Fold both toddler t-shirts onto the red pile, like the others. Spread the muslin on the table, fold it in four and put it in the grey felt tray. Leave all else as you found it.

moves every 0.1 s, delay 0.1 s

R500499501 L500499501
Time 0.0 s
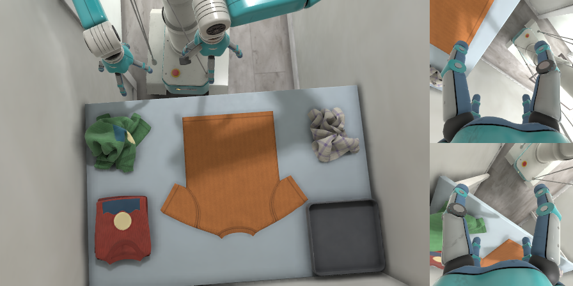C583 R432751335500600499600500497126t500427623i572500623m500572623r428500623e400706401 L496722337499600500400499503126t500573623i573500623m500427623r427500623e564668363

hold
L497500502501500502500
L493501505502499504500
L488502508504498507500e500503502
L483502510506498510500e500504502
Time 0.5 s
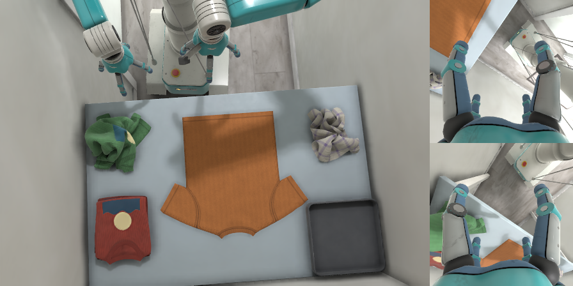C583 R432751335500600499600500497126t500427623i572500623m500572623r428500623e400706401 L493723338493600503400493501126t500573623i573500623m500427623r427500623e564669363

L479502511507497513500e500506504
L475501513509496516500e500508505
L471499515510494518500e500510506
L467496515511492520500e499512507
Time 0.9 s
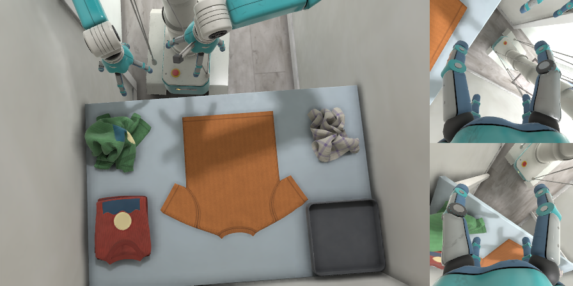C583 R432751335500600499600500497126t500427623i572500623m500572623r428500623e400706401 L482724344471594515404471493126t500573623i573500623m500427623r427500623e564673365

L464492513513490523500e499513509
L462488511514488525500e499513510
L462483507515485526500e499514511
L463479500517482527500e499515512
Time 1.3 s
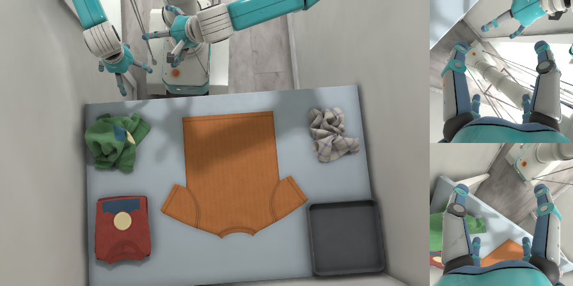C583 R432751335500600499600500497126t500427623i572500623m500572623r428500623e400706401 L465718348436573524424444468126t500573623i573500623m500427623r427500623e563678369

L466475492518478528500e499516513
L471473484518475528500e500517514
L479473475519472528500e499517516
L488475464521469527500e498517517
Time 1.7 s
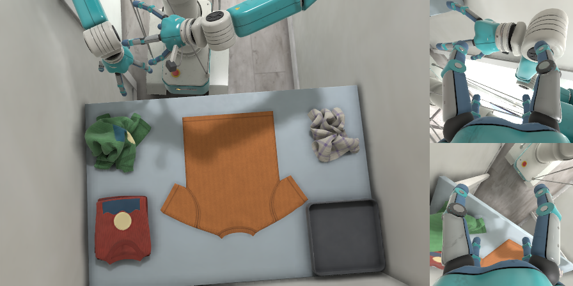C583 R432751335500600499600500497126t500427623i572500623m500572623r428500623e400706401 L452707341407534510469435430126t500573623i573500623m500427623r427500623e563685375

L498481456523466525500e498517518
L509490450524463523500e497518519
L520500446525461521500e497518520
L531512447525460518500e495517520
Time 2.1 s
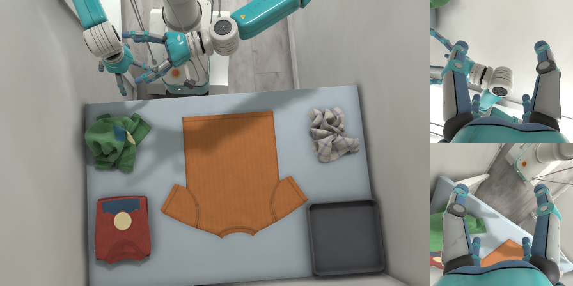C583 R432751335500600499600500497126t500427623i572500623m500572623r428500623e400706401 L455702318407505464532465412126t500573623i573500623m500427623r427500623e561692382

L538524452526460514500
L543534459527461511500
L544542470527462509500e489517519
L543547482526464505500e486517520
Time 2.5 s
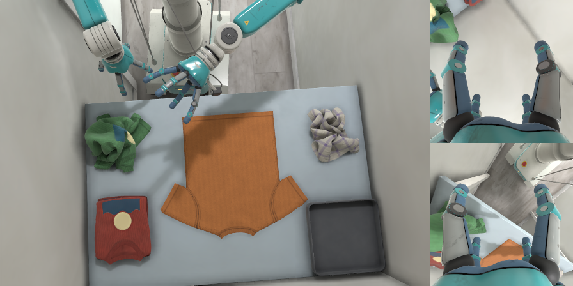C583 R432751335500600499600500497126t500427623i572500623m500572623r428500623e400706401 L474716299440514421580507440126t500573623i573500623m500427623r427500623e559698390

L538550495526468501500e485515518
L532549506527472499500e484513515
L524547517527476497500e482512514
L517543526527480495500e481510513
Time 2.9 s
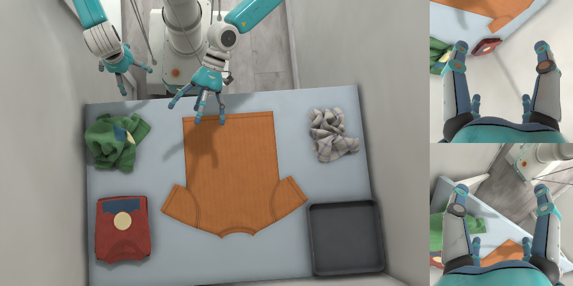C583 R432751335500600499600500497126t500427623i572500623m500572623r428500623e400706401 L488737299472544415596522480126t500573623i573500623m500427623r427500623e554703396

L511539532527483495500e480509511
L505535537527487495500e480508510
L501530541527491495500e480507510
L497524543526494495500e481506509
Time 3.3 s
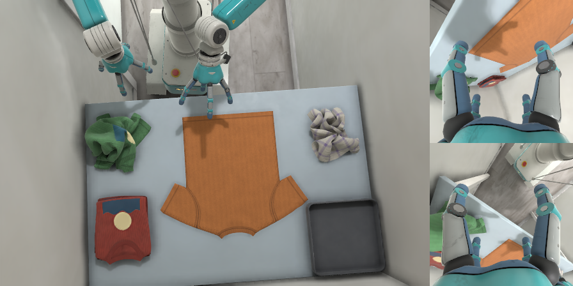C583 R432751335500600499600500497126t500427623i572500623m500572623r428500623e400706401 L492755314494576435598516510126t500573623i573500623m500427623r427500623e546707401

L494518543525497496500e483505508
L493513542524498497500e484504507
L492510540522500498500e485503507
L492507537519501499500e487502507
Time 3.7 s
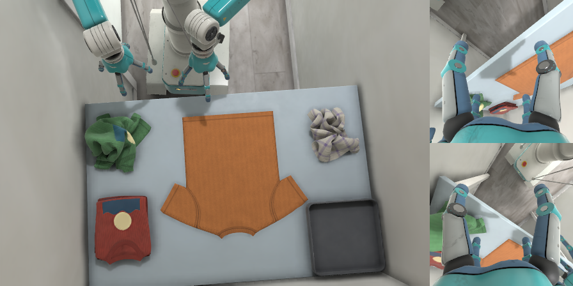C583 R432751335500600499600500497126t500427623i572500623m500572623r428500623e400706401 L489764335500596471598505518126t500573623i573500623m500427623r427500623e537709406

L493503533517501499500e489502506
L494500528515502499500e490502504
L494499524512502500500e491501504
L495499519510501500500e494500503
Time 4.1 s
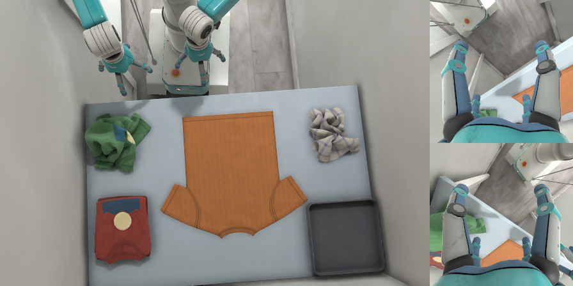C583 R432751335500600499600500497126t500427623i572500623m500572623r428500623e400706401 L486765348500600493599501516126t500573623i573500623m500427623r427500623e532710408

L497499513507501500500e495500502
L498498508504501500500
hold
L500499501
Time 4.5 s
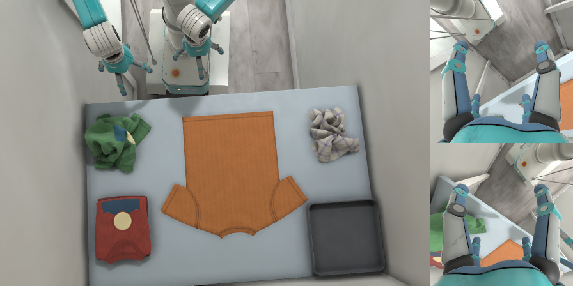C583 R432751335500600499600500497126t500427623i572500623m500572623r428500623e400706401 L485765353500600500599500515126t500573623i573500623m500427623r427500623e531710409

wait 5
L500498501
hold
L500498501
hold
hold
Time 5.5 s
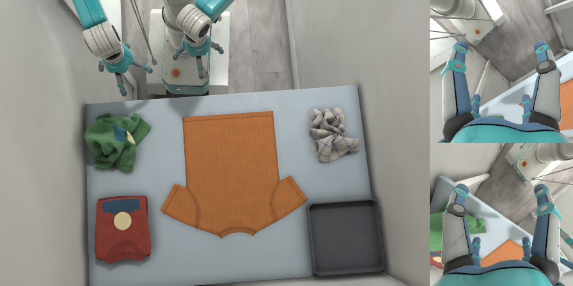C583 R432751335500600499600500497126t500427623i572500623m500572623r428500623e400706401 L485765353500600500599500515126t500573623i573500623m500427623r427500623e531710409

B497500500
B487500500
B473500500
B465500500
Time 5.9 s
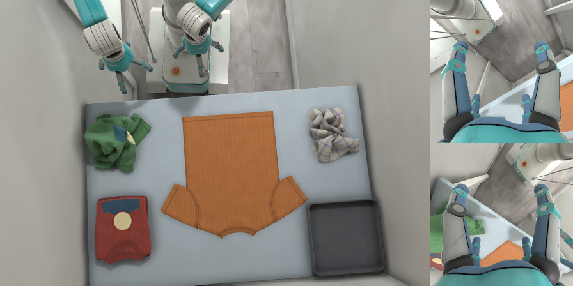C583 R432752340500600500600500497126t500427623i572500623m500572623r428500623e401706407 L485765358500600500599500515126t500573623i573500623m500427623r427500623e531710415

B468500500
B481500500
B493500503
B498500513
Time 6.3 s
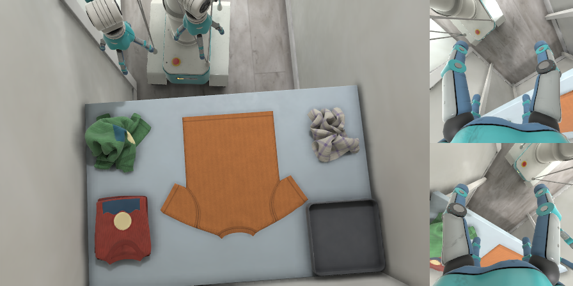C583 R432751350500600499600500497126t500427623i572500623m500572623r428500623e401706416 L485764368500600500599500515126t500573623i573500623m500427623r427500623e531710424

B499500528
R501497504 B500501542
L501498503 B500502552
B501503562
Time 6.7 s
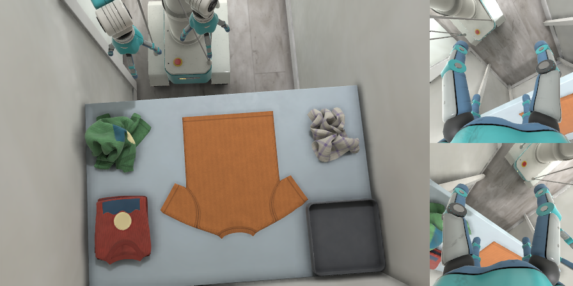C583 R440751349501600499600500506126t500427623i572500623m500572623r428500623e403706412 L492764371500600500597500523126t500573623i573500623m500427623r427500623e532710429

L502500498 B501503571
R501498500 B501504576
B500507573
B500509571
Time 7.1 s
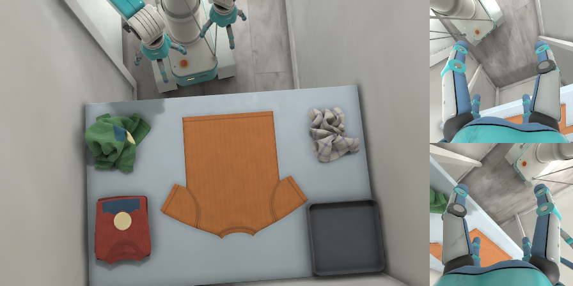C583 R463751345501600499596500529126t500427623i572500623m500572623r428500623e413706397 L508764378500600500589500545126t500573623i573500623m500427623r427500623e534710446

B500511570
B500512564
B501514554
B501516544
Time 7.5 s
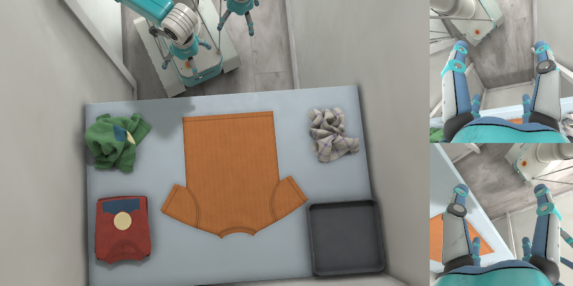C583 R481751347501600500589500546126t500427623i572500623m500572623r428500623e422706388 L519765388500600500579500561126t500573623i573500623m500427623r427500623e532710459

R500499500 B502517533
B503518521
B505519506
R499500500 B511520495
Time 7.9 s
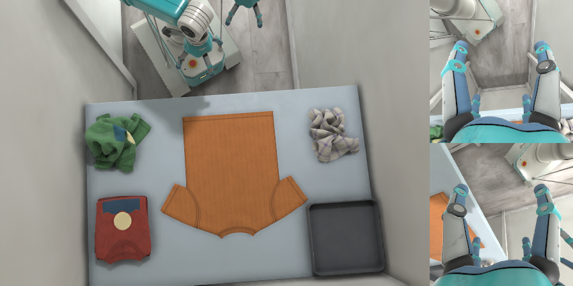C583 R488751348501600500585500552126t500427623i572500623m500572623r428500623e426706385 L523765391500600500575500566126t500573623i573500623m500427623r427500623e531710464

L499498500 B521520486
B532519469
R501500497 L501500496 B541518459
B549516451
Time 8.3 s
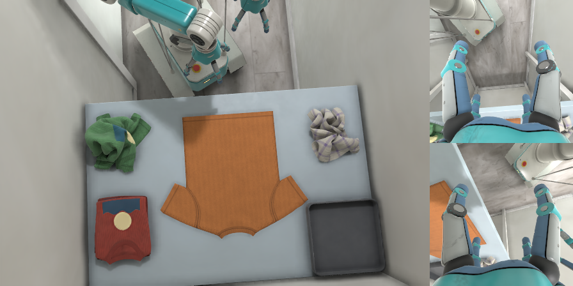C583 R494751338501600500585500553126t500427623i572500623m500572623r428500623e432706375 L529764382500600500574500567126t500573623i573500623m500427623r427500623e537710454

R499499499 B556515446
B562512442
B567510440
R500500498 B571508438
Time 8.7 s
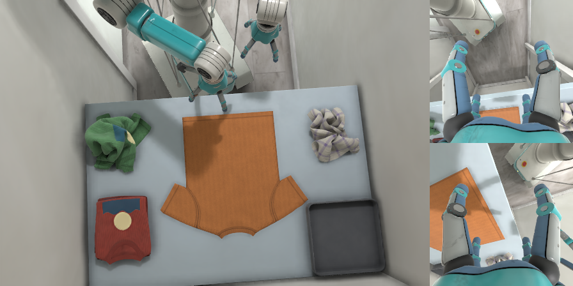C583 R499751315501600500589500546126t500427623i572500623m500572623r428500623e439706357 L537764355500600500579500561126t500573623i573500623m500427623r427500623e550710427

B572506437
L500499500 B571504438
B569501441
B565500446
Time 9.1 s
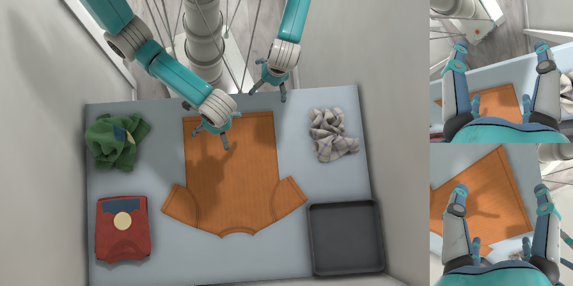C583 R500751287501600500593500536126t500427623i572500623m500572623r428500623e446706335 L543765323500600500586500551126t500573623i573500623m500427623r427500623e564710393

B559498454
B552497461
B543496471
B533495483
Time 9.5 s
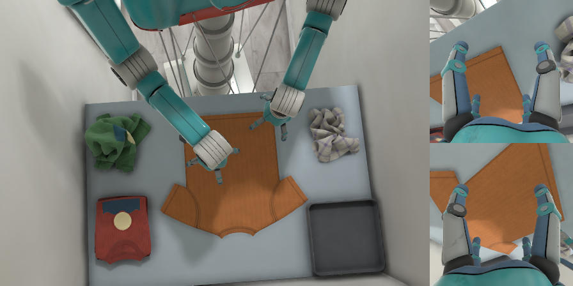C583 R497751265500600500597500525126t500427623i572500623m500572623r428500623e448706320 L543765297500600500591500542126t500573623i573500623m500427623r427500623e572710364

L499498503 B522494492
R500498503 B511493502
hold
hold
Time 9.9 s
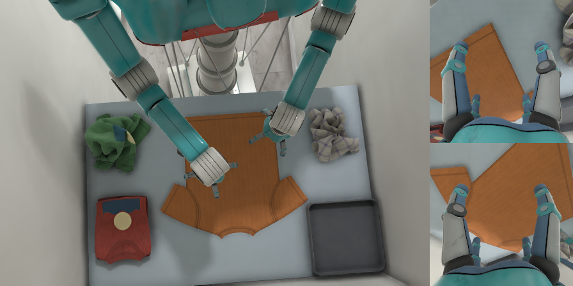C583 R497751260500600500597500523126t500427623i572500623m500572623r428500623e449706316 L543765290500600500592500540126t500573623i573500623m500427623r427500623e573710357

hold
hold
hold
hold
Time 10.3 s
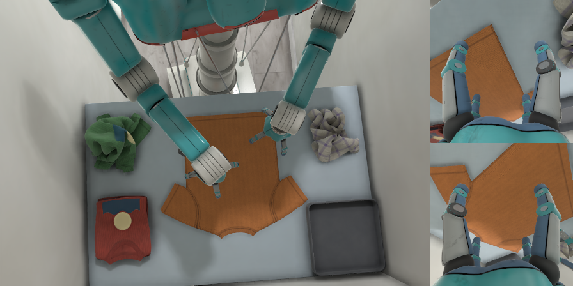C583 R497751260500600500597500524126t500427623i572500623m500572623r428500623e449706315 L544765291500600500591500541126t500573623i573500623m500427623r427500623e573710357

hold
hold
hold
B500500500
